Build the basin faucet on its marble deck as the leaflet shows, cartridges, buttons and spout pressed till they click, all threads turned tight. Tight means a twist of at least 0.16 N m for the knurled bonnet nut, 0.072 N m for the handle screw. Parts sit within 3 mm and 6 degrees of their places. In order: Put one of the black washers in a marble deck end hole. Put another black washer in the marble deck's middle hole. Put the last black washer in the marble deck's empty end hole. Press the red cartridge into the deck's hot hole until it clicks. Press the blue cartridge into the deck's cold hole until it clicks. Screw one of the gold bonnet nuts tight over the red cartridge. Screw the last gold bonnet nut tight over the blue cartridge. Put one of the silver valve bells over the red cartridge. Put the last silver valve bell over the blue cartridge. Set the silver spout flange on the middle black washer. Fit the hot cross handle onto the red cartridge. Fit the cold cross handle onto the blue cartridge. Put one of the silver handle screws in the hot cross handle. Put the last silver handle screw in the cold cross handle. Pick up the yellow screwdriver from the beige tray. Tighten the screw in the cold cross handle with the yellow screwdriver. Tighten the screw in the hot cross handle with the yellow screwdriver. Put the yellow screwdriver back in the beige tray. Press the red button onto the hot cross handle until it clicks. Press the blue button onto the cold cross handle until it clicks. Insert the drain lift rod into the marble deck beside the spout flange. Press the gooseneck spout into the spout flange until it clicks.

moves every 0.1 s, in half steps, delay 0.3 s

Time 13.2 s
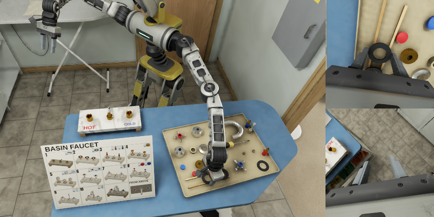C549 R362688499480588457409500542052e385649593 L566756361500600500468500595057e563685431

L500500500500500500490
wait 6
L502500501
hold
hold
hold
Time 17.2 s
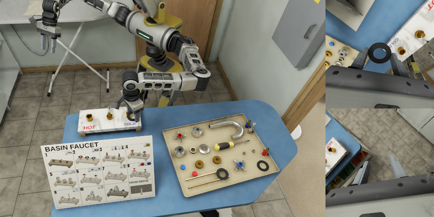C549 R362688499480588457410500543052e385650593 L478707412501600500443500582057e544662427

L402492542499492502500e407490522
L402492542499492502500
L403494540500492500500
L405506540500492500500
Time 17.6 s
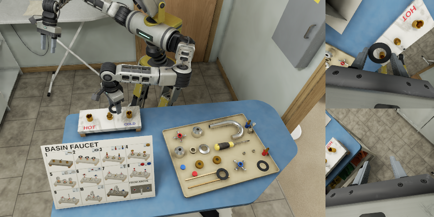C549 R362688499480588457410500543052e385649593 L456705421501600500438501579057e524659429

L410526538499492502500
L429558530499494502500
L450582519499496502500
L474594508
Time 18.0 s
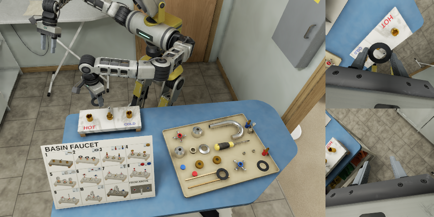C549 R362688499480588457410500543052e385650593 L435704429501600501433500575057e503658437

L491592503
L497572501
L500548500
L500522500
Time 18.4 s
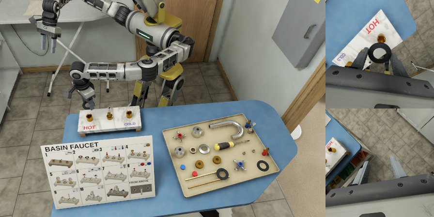C549 R362688499480588457410500543052e385650593 L420720435501600500430500572057e492666442

hold
hold
L492510491
L486520485498500499500
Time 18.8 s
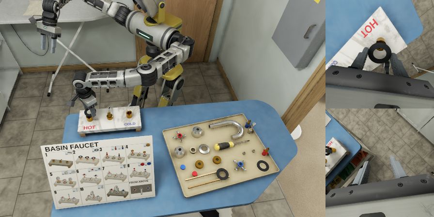C549 R362688499480588457410500543052e385650593 L420731435500600500430500572057e492672442

L489522490
L495518496
L500518500500500500500
L500522500
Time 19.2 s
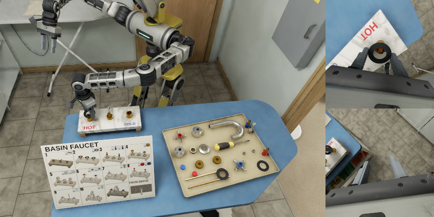C549 R362688499480588457410500543052e385650593 L419734433500600500430500572057e490673444

L500526500
L500528500
L500526500
L500522500
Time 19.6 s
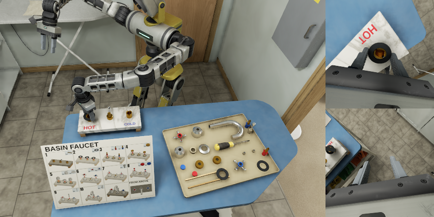C549 R362688499480588457410500543052e385650593 L418737433500600500430501572057e489676445

L500512500
hold
hold
L500500500500500500511
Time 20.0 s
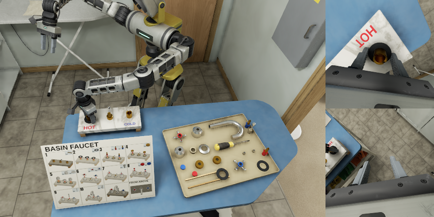C549 R362688499480588457410500543052e385650593 L418743433501600500430501572057e488678445

hold
hold
hold
L500496500
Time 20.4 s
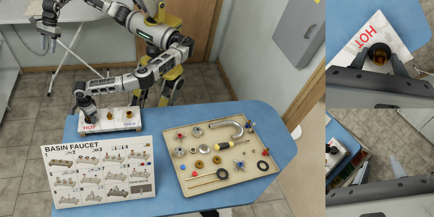C549 R362688499480588457410500543052e385650593 L418744433501600500430501572060e488679445

L500478500
L500452500
L500424500
L500404500
L505394497
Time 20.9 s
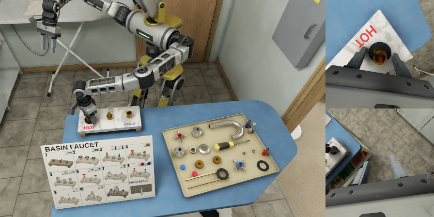C549 R362688499480588457410500543052e385650593 L418742433501600500430501572068e488678445

L514396496
L535406488500502500500
L557418481500506500500
L578444473501506498500
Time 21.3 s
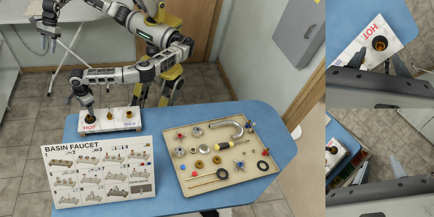C549 R362688499480588457410500543052e385650593 L418723433500600499430501572068e490668444

L594472470503506499500
L602494466502508501500
L602506464500508500500
L602512466501508498500
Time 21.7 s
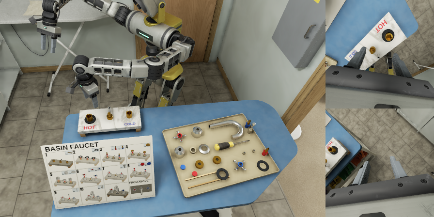C549 R362688499480588457410500543052e385650593 L430705429500600499433501574068e501659438

L602512466501508498500e602504478
L604512466501508498500
L604510466501508498500
L602510464501508498500
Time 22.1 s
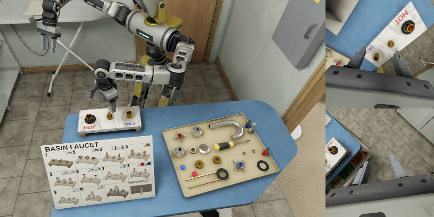C549 R362688499480588457410500543052e385650593 L452705422500600499437500578068e523659429

L600510463500508500500
L600510463502508501500
L601510461503508499500
L600510459501508498500
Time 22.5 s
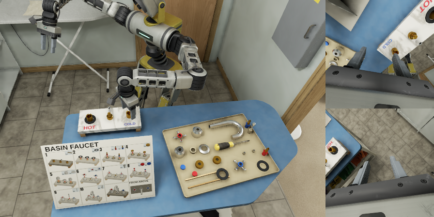C549 R362688499480588457410500543052e385650593 L475707415500600499442501581068e545662428

L598510458498506499500
L598510458500506500500
L598510456501508498500
L599510454501508498500
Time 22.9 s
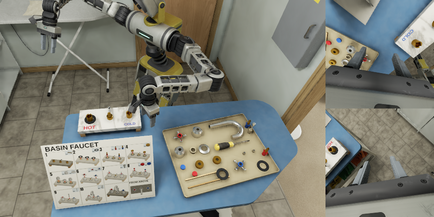C549 R362688499480588457410500543052e385650593 L494709408500600500446500584068e564666431

L597510454500508500500
L597510454500508500500
L596508451500508500500
L595508449498508499500
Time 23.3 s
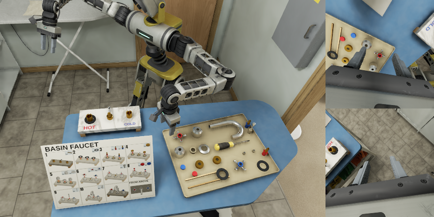C549 R362688499480588457410500543052e385650593 L518712398500600500452500588068e577669438

L595510449498508499500
L595510449501506498500
L594510451501506498500
L594510451498508499500
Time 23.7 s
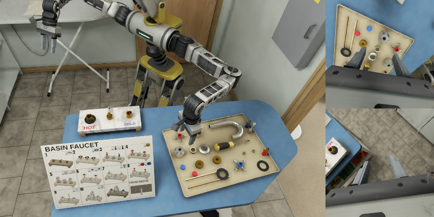C549 R362688499480588457410500543052e385650593 L540714388500600500457500590068e585672443

L595512449498508499500
L592522450500508500500
Re500500500 L584536454500508500500e475494481
L570560460498506499500
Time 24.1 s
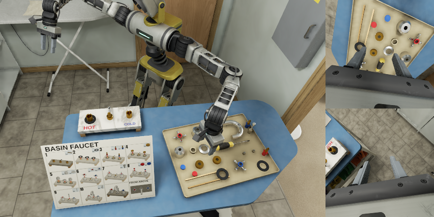C549 R362688499480588457410500543052e385650593 L561716378500600500462500593068e586672444

L555576467498504499500
L532592481499504497500
L514592490
L503572497
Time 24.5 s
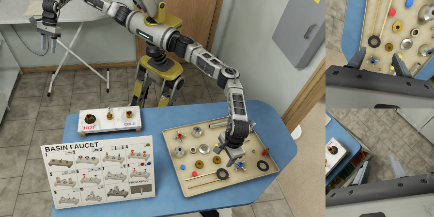C549 R362688499480588457410500543052e385650593 L579724368499600500467499594068e581672440

L501546498
L499522497
L498508499
hold
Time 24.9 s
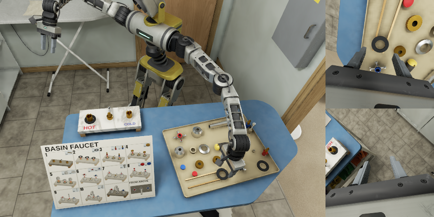C549 R362688499480588457410500543052e385650593 L584741366500600500469500595068e576677437

hold
L499514502
L499530502
L499540502
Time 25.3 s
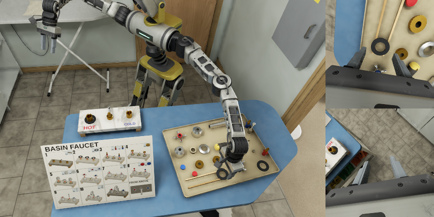C549 R362688499480588457410500543052e385650593 L584745366500600500468500595068e576679437

L500540500
L499532502
L500520500
L500510500
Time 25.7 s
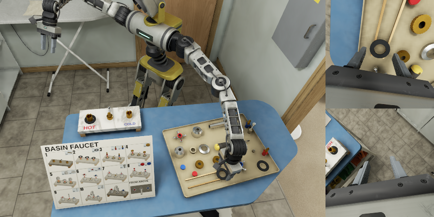C549 R362688499480588457410500543052e385650593 L584751366500600500468500595068e575681436

hold
hold
L500500500500500500483
hold
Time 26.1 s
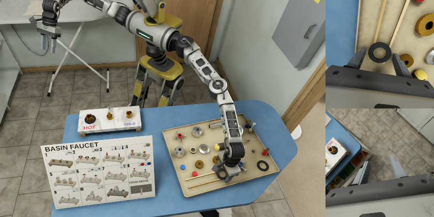C549 R362688499480588457410500543052e385650593 L584756366500600500468500595068e573683435

hold
hold
hold
L500500500500500500491
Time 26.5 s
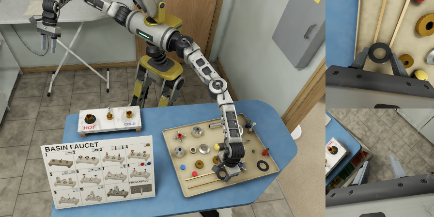C549 R362688499480588457410500543052e385650593 L584756366500600500468500595057e573683435

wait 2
L500476500
L500450500
L499424502
L492406506500498500500
L479400512500496500500
L462408521502496501500
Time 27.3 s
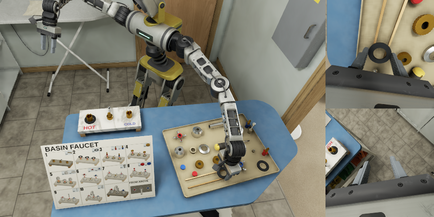C549 R362688499480588457410500543052e385650593 L584751366500600500468500595057e575681436

L441424531502494501500
L426442541500492500500
L413462547500490500500
L408478550502490501500
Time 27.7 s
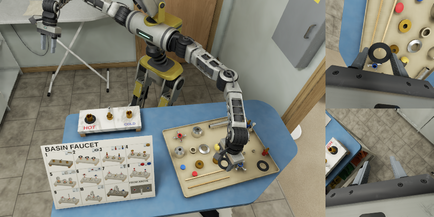C549 R362688499480588457410500543052e385650593 L579730369500600500466500594057e582674441

L405488551502490501500
L403490552502490501500
L403490552501490503500
L403490552501490503500
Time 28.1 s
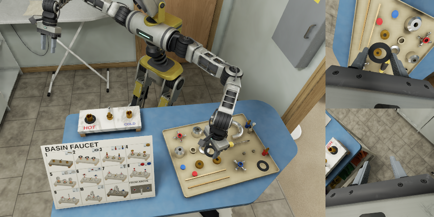C549 R362688499480588457410500543052e385650593 L561721378501600499460501592057e587673445

Re500502500 L405490551502490501500e480488483
L405490551502490501500
L405486551502490501500
L405490551502490501500
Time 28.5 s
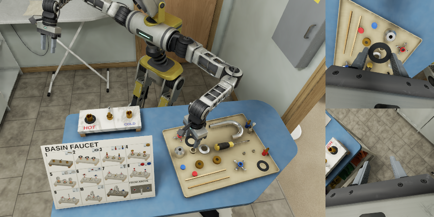C549 R362688499480588457410500543052e385650593 L541718389500600499453501588057e586673444

L405490551500488500500
L405488551500488500500
L407488552500490500500
L408488550501490503500e439484474
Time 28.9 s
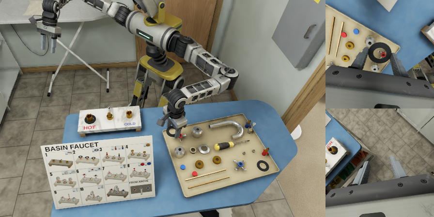C549 R362688499480588457410500543052e385650593 L520716399501600500447500584057e579670439

L405488551501490503500e432478476
L405488551500490500500
L405490551500490500500
L406488549499490502500
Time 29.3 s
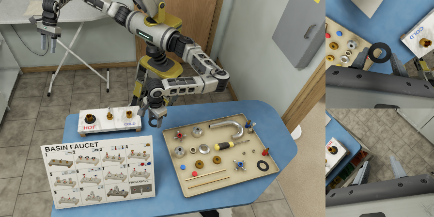C549 R362688499480588457410500543052e385650593 L499713410501600500440500580057e567667432

L408488550499490502500
L407490552500490500500
L405492551502490501500e408482504
L406498549500490500500
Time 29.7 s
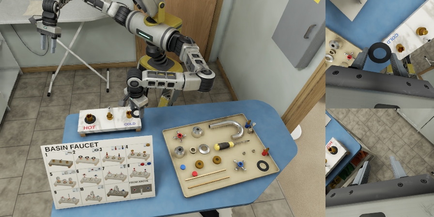C549 R362688499480588457410500543052e385650593 L481711420501600500434501576057e550663428

L413518547500490500500
L422542544499490502500
L444568530499494502500
L467580517499496502500
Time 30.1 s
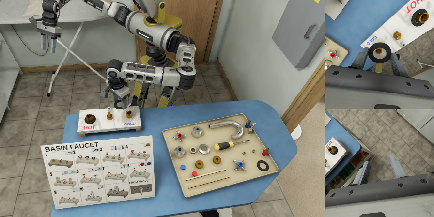C549 R362688499480588457410500543052e385650593 L458709431501600500428501570057e529660428

L487570506
L497548501
L500524500
hold
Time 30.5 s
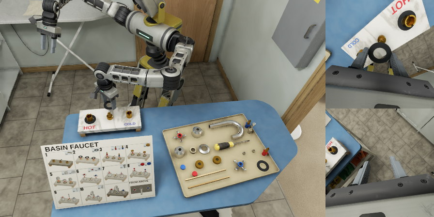C549 R362688499480588457410500543052e385650593 L445722438501600500425501566057e516666430

hold
hold
L494508494
L489518488
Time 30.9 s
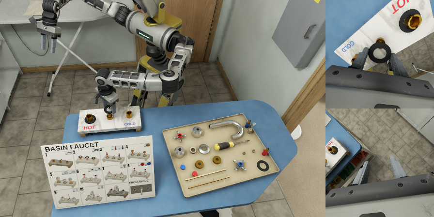C549 R362688499480588457410500543052e385650593 L445729439500600500424500565057e516669430

L493522489
L497518497
L500516500
L500518500
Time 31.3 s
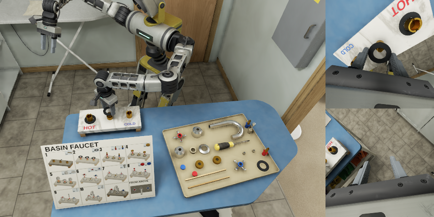C549 R362688499480588457410500543052e385650593 L444731437500600500424500565057e515670430

L500524500
L500528500
L500530500
L500528500
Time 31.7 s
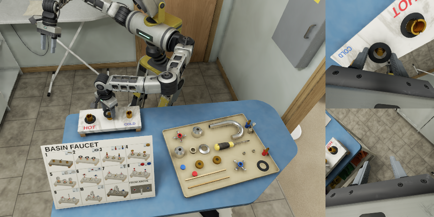C549 R362688499480588457410500543052e385650593 L443735437500600500424500565057e514672430

L500524500
L500520500
L500512500
hold
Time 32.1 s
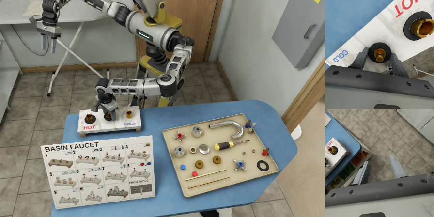C549 R362688499480588457410500543052e385650593 L443741437500600500424500565057e514675430

hold
L500500500500500500511
hold
hold
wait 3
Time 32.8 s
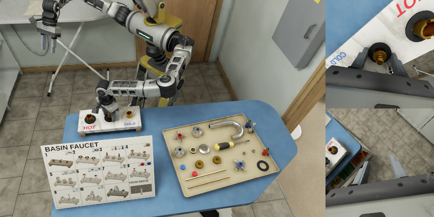C549 R362688499480588457410500543052e385650593 L443744437500600500424500565057e514676430

L500496500
L500476500
L503454499
L517434493498496499500
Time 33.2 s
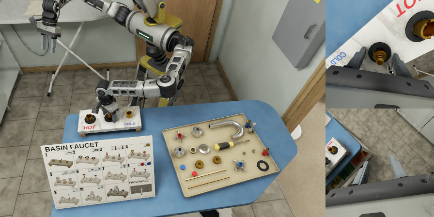C549 R362688499480588457410500543052e385650593 L443744437500600500424500565068e514676430

L535428488498494499500
L564450479496490501500e568464484
L590482470494486500500
L601502468496484501500
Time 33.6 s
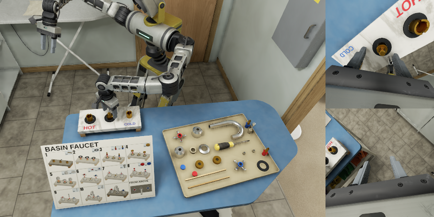C549 R362688499480588457410500543052e385650593 L446733436500600499423501564068e516672429

L602510466496482501500
L600510465494482500500
L599510467494484500500
L601510468494484500500
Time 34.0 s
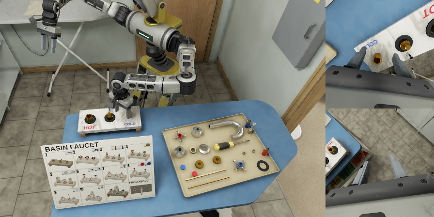C549 R362688499480588457410500543052e385650593 L465729430499600495417502556068e534667427

L602510466494484500500
L600510465494484500500
L599510467494484500500
L601510468494482500500
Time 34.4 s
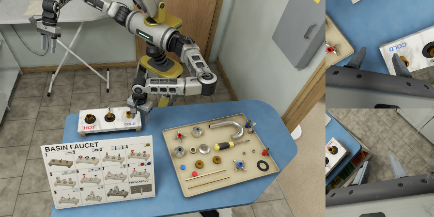C549 R362688499480588457410500543052e385650593 L487731423500600490410504544068e556669429

L601510468494482500500
L602508466494484500500
L600508465494484500500
L599510467494484500500
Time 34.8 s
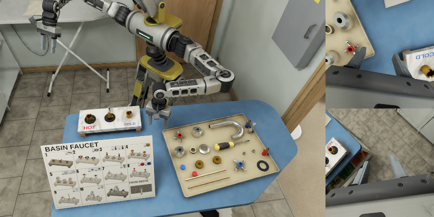C549 R362688499480588457410500543052e385650593 L509733416500599485405505532068e577672437

L601510468494484500500
L602508466494482500500e551512563
L602508466494482500500e541516560
L599508467494484500500
